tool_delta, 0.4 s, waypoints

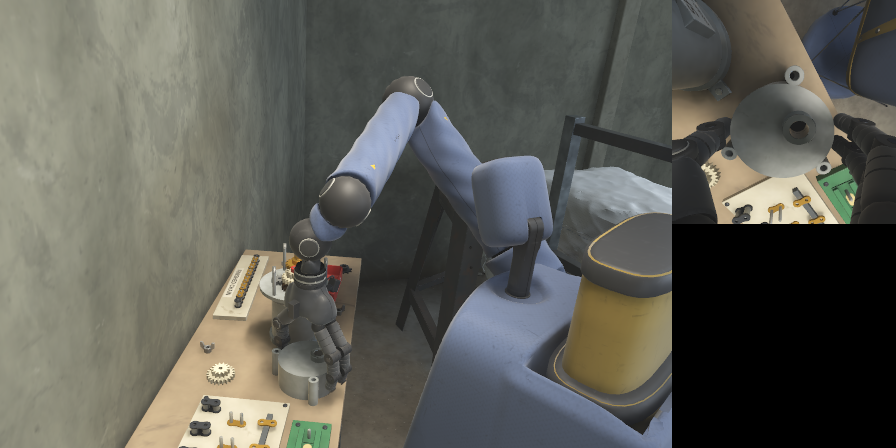R -30 649 867, 0 100 1, 76 0 -65, 122, tips 0 -74 176, 15 71 178, -15 71 178. Base. Camera 695, 1 38 93, 100 -4 0

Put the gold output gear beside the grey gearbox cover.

R501500450500500494474t500515500i500488500m500488500 B500500500
